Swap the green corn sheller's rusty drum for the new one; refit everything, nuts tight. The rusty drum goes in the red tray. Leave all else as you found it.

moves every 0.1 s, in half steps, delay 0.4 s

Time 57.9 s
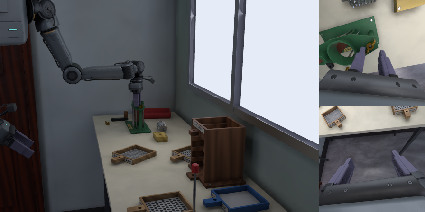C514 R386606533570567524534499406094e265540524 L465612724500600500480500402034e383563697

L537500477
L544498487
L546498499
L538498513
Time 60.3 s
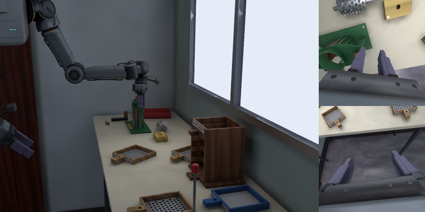C514 R386606533570567524534499406094e265540524 L475612717500600500480500402034e391560694

L463500523
L455502511
L454502501
L462500487
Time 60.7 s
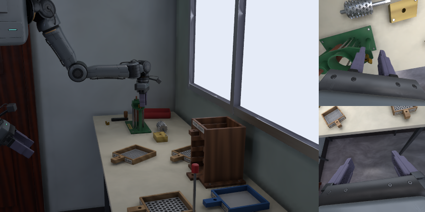C514 R386606533570567524534499406094e265540524 L474611723500600500480500402034e392560695

L475500477
L491500471
L506500468
L524500471
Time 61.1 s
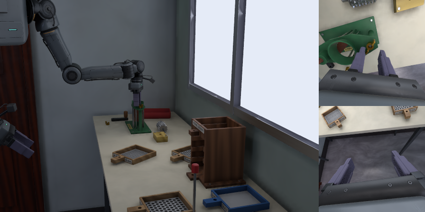C514 R386606533570567524534499406094e265540524 L465611724500600500480500402034e383563697

L537500477
L544498487
L546498499
L538498513
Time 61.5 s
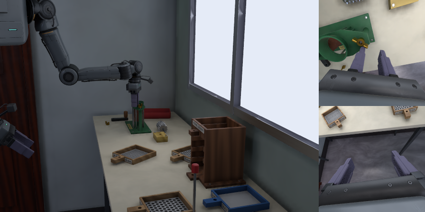C514 R386606533570567524534499406094e265540524 L466612717500600500480500402034e383563696

L525498523
L509500529
L495500534
L478500531
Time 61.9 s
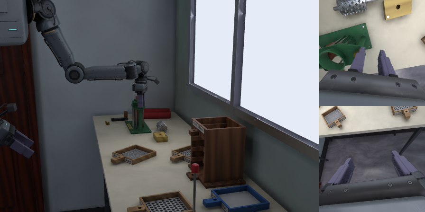C514 R386606533570567524534499406094e265540524 L475611717500600500480500402034e391560694

L463500523
L455500511
L458500504500500500466
L493502502
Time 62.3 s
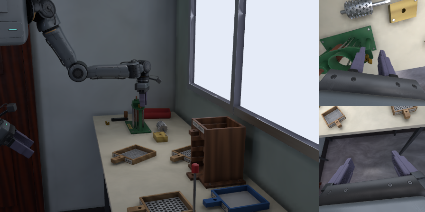C514 R386606533570567524534499406094e265540524 L474611723500600500480500402034e392560696

L527502507
L530498507
hold
hold
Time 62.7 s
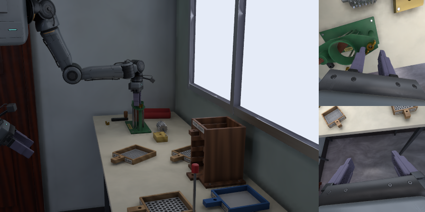C514 R386606533570568524534499406094e265540524 L467612725500600500480500402034e386562697

L498502499
hold
hold
hold
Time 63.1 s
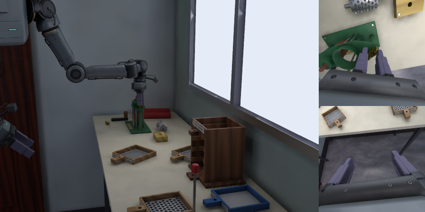C514 R386606533570567524534499406094e265540524 L471611726500600500480500402008e389561696

L500498500
L500492500
L500484500
L502480501
L502480501
L500488500
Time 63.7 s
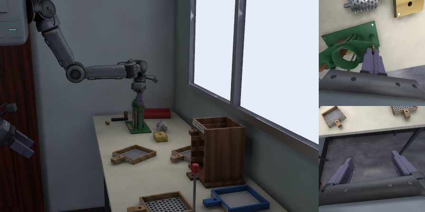C514 R386606533570567524534499406094e265540524 L471611725500600500480500402004e389561697

hold
hold
hold
L497496488502502497500
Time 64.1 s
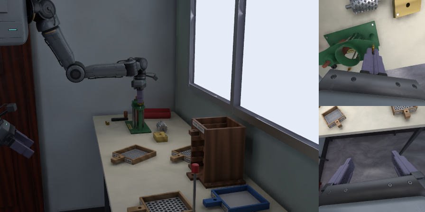C514 R386606533570567524534499406094e265540524 L471607726500600500480500402004e389560699

L490496473503502492500
L480510453505502486500
L472526440506504482500
L467552436505504484500
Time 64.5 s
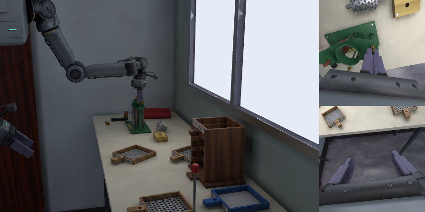C514 R386606533570567524534499406094e265540524 L471607725501600500479501402004e388561698

L467572446503504490500
L470582456500504497500e460510429
L471586462499504504500
L472590467496504512500
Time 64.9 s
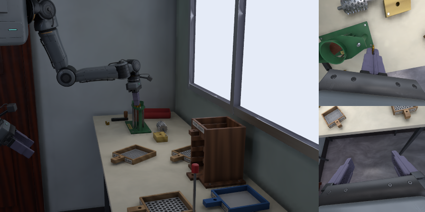C514 R386606533570567524534499406094e265540524 L465613713513599504477507403004e375566689

L472590470495504516500
L478582476497504518500
L482570484498504513500
L490548493498502506500
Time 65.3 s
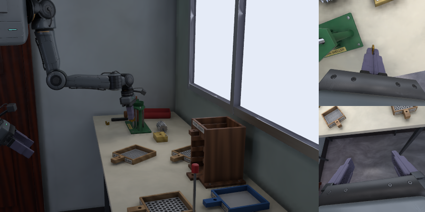C514 R386606533570567524534499406094e265540524 L458632704510599502474505404004e371567677

L497528498499500502521
L500512500
hold
hold
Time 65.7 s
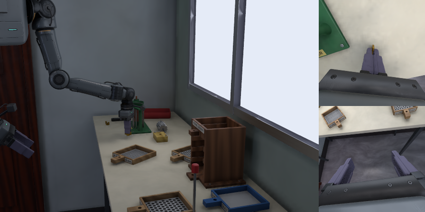C514 R386606533570567524534499406094e265540524 L455647700500600500471500404004e375566674

hold
hold
hold
hold
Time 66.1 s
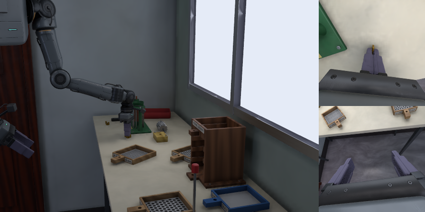C514 R386606533570567524534499406094e265540524 L455649700500600500471500404013e376566673

L500486500500500500540
L500468500500498500540
L498444506501494496527
L498422513503490492500
L495412524504484488500
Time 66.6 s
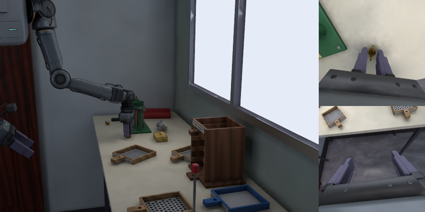C514 R386606533570567524534499406094e265540524 L455648700500600500471500404032e375566674

L496410536502480484500
L497414548500478483500
L499420559501478481500
L501428570501478481500
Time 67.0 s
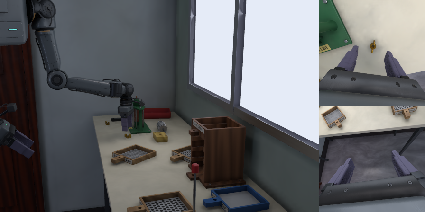C514 R386606533570567524534499406094e265540524 L454634702505600501477502403066e369568678

L504438580500476480500
L509448586500478480500
L513458591500478480500
L516468596499480482500
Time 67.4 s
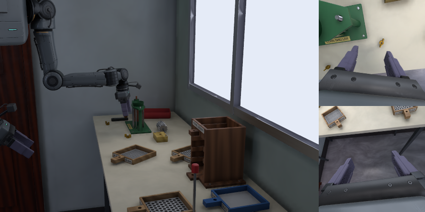C514 R386606533570567524534499406094e265540524 L454616713518598504494505400066e364568682

L518480597497482483500e573482474
L520492591499484484500
L521502580498486489500
L518510553499492494500
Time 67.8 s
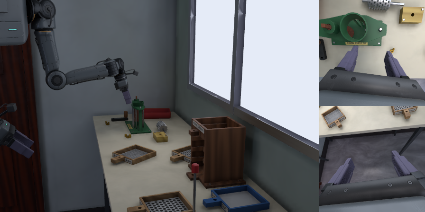C514 R386606533570567524534499406094e265540524 L456605733532594507512504401066e374567676

L513512529
L506510509501500498500
L502504501
hold
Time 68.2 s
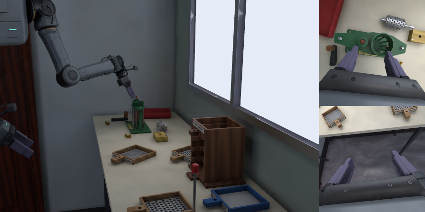C514 R386606533570567524534499406094e265540524 L461604751541591509523499403066e389562675

hold
L506514502
L513530502
L516534502
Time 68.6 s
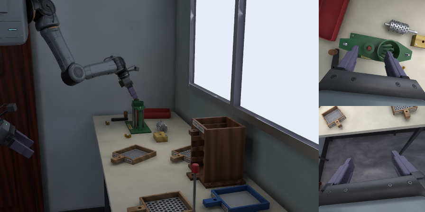C514 R386606533570567524534499406094e265540524 L462606753541591509523499403066e391561675

L516530502502500501460
L509520501502500501460
L504510501500500500460
hold
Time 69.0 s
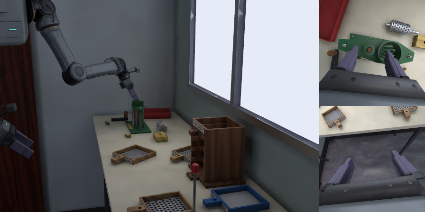C514 R386606533570567524534499406094e265540524 L464610754541591509523500403066e395559674

hold
L499500502500500500460
L500500500500500500490
L500500500500500500490
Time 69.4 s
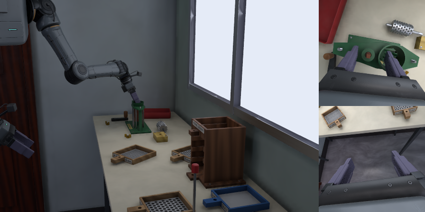C514 R386606533570567524534499406094e265540524 L466614754541591510523500403061e396558674

L500500500500500500490
hold
L500498500
L500484500
L500466500
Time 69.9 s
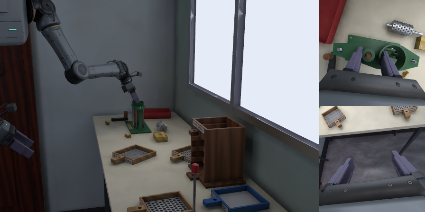C514 R386606533570567524534499406094e265540524 L465614754541591510523500403046e396558674

L499446502
L499430502
L502438501
L503456500
L501478498
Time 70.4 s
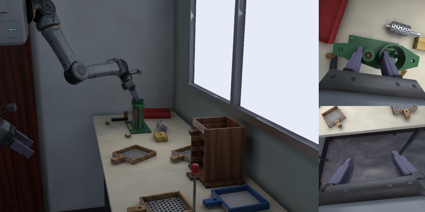C514 R386606533570567524534499406094e265540524 L465607754541591510523500403046e394560676

hold
hold
hold
hold
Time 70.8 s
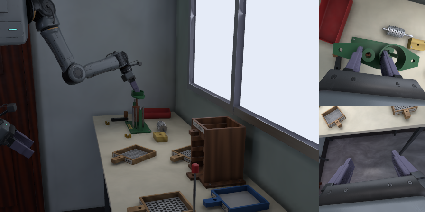C514 R386606533570567524534499406094e265540524 L465597754541591510523500403046e390561681

hold
L499498502
L500498503
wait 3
L486492499500502500500
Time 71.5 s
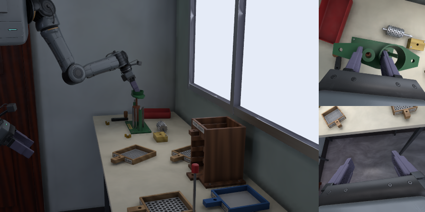C514 R386606533570567524534499406094e265540524 L465597754541591510523500403046e391561681

L470484498500504500500
L448488494500506500500
L431500489500508500500
L430532484500510500500
L439566478499512502500
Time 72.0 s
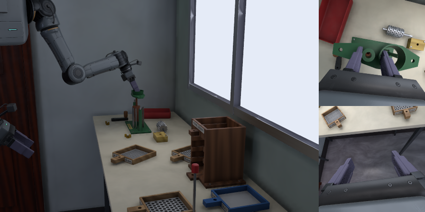C514 R386606533570567524534499406094e265540524 L463596754541591510522500402046e388562682

L453586476499512502500
L464592478500512500500
L471596479500512500500
L474598478500512500500e537476470
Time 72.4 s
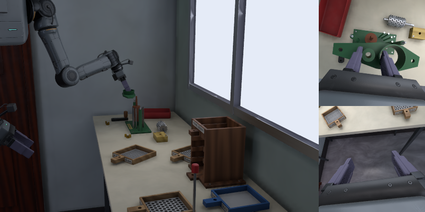C514 R386606533570567524534499406094e265540524 L449600752542591507515500401046e384563672

L478598479500512500500e529482487
L481598479500510500500e524488501
L486588482498510499500e517494510
L489574487498508499500e510500517
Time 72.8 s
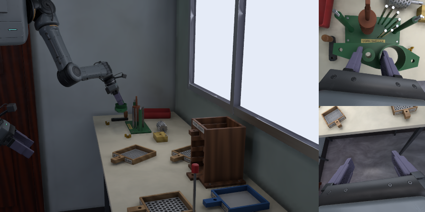C514 R386606533570567524534499406094e265540524 L441621747542591502506500400046e393558661

L495552494e504500515
L498530499500500500521
L500512500
L499502502
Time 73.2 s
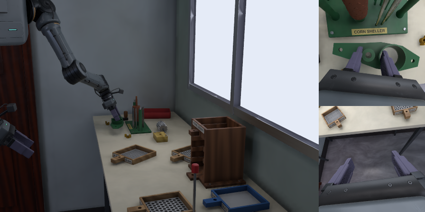C514 R386606533570567524534499406094e265541524 L437642742543590498497499400046e397556663

hold
hold
hold
hold
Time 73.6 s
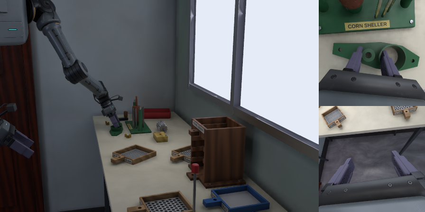C514 R386606533570567524534499406094e265540524 L437647742543590498497500400047e397556664

hold
L493486500
L486468499501500498496
L483452503502500497500
L489442509506498492500
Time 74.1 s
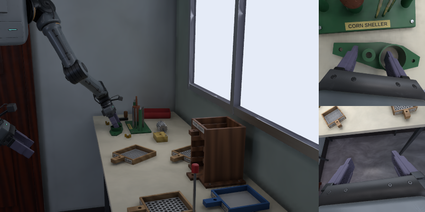C514 R386606533570567524534499406094e265540524 L437647742543590498497499400067e397556665

L516440529513492485500
L544446545518488479500
L560462546516486472500
L561478542510488470500
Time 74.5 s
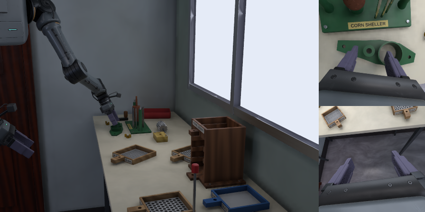C514 R386606533570567524534499406094e265540524 L434639743544590500497501400067e399554660

L544488525504492474500
L523494512503496480500e525482533
L514498508500498483500e491512519
L511498508500500483500e450550508
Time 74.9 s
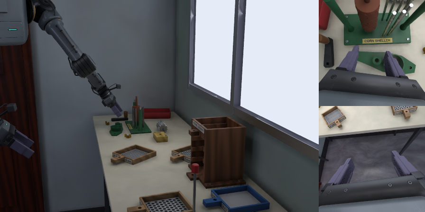C514 R386606533570567524534499406094e265540524 L444630751559579514507511401063e414543665

L515496503498500476500e422572512
L516496499497502470500e417568529
L516494499498502466500e425556542
L516492502498502462500e433544548
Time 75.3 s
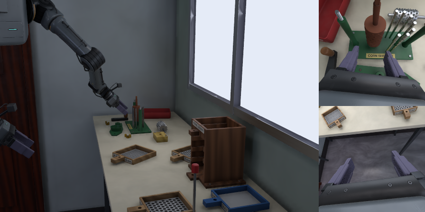C514 R386606533570567524534499406094e265540524 L450628755570569517512511401063e413546669

L514492501500502460500e437536553
L513490502500502460500e437530556
L512490501498502462500e439526557
L510492503499502464500e444518563
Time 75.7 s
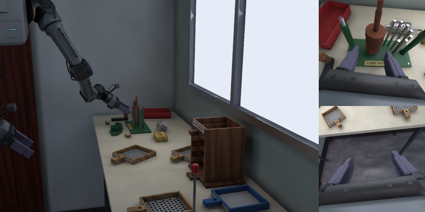C514 R386606533570567524534499406094e265540524 L453627755584552515513507401063e397558677

L513494502501502471500e454510560
L513496502501502481500e470504548
L510500500500502490500e484500528
hold
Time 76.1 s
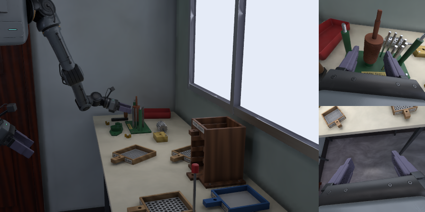C514 R386606533570567524534499406094e265540524 L456625755596526513513502401063e384564689

L500502500
hold
hold
L512500501
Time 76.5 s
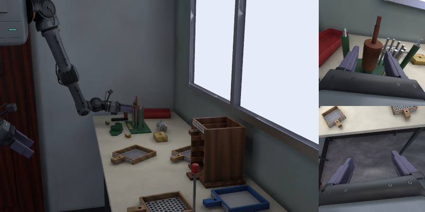C514 R386606533570567524534499406094e265541524 L458624755598514512512500401063e380564696

L525504503e499498512
L536504504e496496519
L535506506500500500460e498494523
L526504504500498500460e500494520
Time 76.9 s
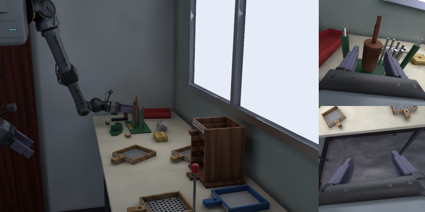C514 R386606533570567524534499406094e265540524 L458625756598514512512500401063e380564697

L513504502500500500460e496496512
L504502501500500500460e496500505
L502502501499500502490e498502499
L500502500499500502490e501500498
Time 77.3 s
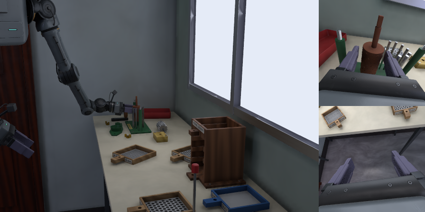C514 R386606533570567524534499406094e265540524 L466625756598514512512500401063e379563701

L500502500500500500490
hold
hold
hold
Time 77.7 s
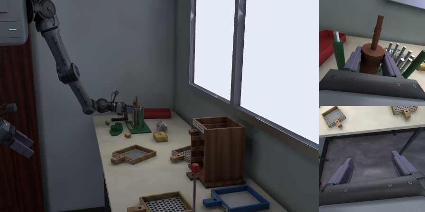C514 R386606533570567524534499406094e265540524 L467625757598514512512500401050e379563702

hold
L500498500
L500488500
L500474500e503508462
L500460500e498510452
L500458500e498506459
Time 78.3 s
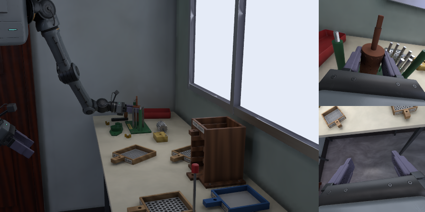C514 R386606533570567524534499406094e265540524 L467625757598514512512500401050e379563702

L500466500e497502473
L502480501e498502486
L502492501e498502496
Le498500499
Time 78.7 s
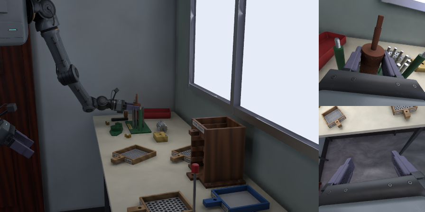C514 R386606533570567524534499406094e265540524 L467620757598514512512500401050e379565693

hold
hold
L500488500
L500470500
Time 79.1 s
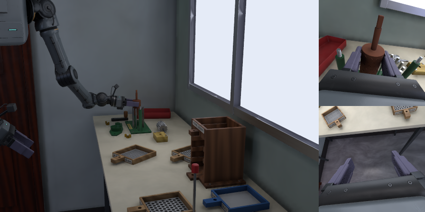C514 R386606533570567524534499406094e265541524 L467616756598514512512500401050e379565691

L502454501506500502500
L503444500512500507500
L503444500519502511500
L503450500525504513500
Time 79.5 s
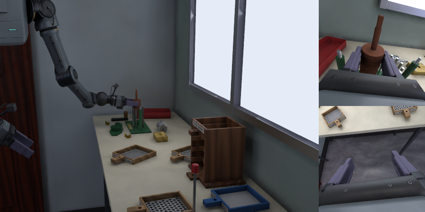C514 R386606533570567524534499406094e265540524 L467614756598514512512500401050e379565689

L503456500529504514500
L502464497531504515500
L502470497531506518500
L504474498531508518500e500498483
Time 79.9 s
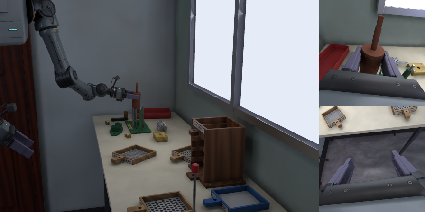C514 R386606533570567524534499406094e265540524 L467602756597521513510514402050e381565680

L502478501531508518500
L503482500530508520500
L501486498529508518500
L501488498529510518500
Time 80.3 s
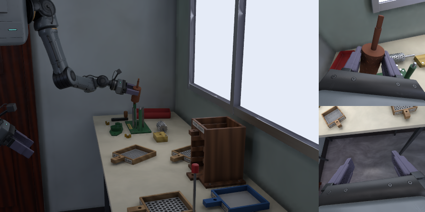C514 R386606533570567524534499406094e265540524 L467596756594530515502538408050e380565675

L500490500530510520500
L500492500530510520500
L501494498529512518500
L501494498529514518500
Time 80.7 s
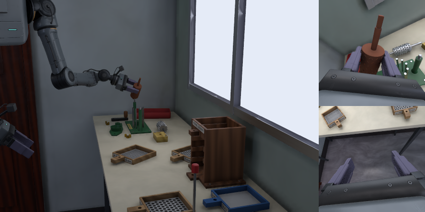C514 R386606533570567524534499406094e265540524 L468593755590540517489557419050e378566674

L500494500527514520500
L500496500527514520500
L500498500527514520500
L500500500527514520500
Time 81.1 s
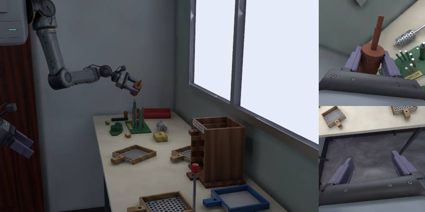C514 R386606533570567524534499406094e265540524 L468592755585549519473571435050e374566674

L500498500526516522500
L501498498525518521500
L500498500525518521500
L500500500525518521500
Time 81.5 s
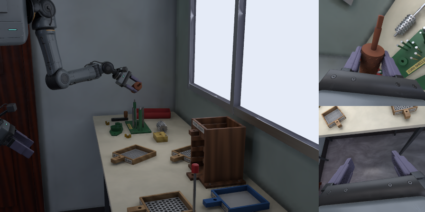C514 R386606533570567524534499406094e265540524 L468592755579558521455577455050e370567677

L500500500525518521500
L499498502525518521500
L499498502523520522500
L500500500521520523500
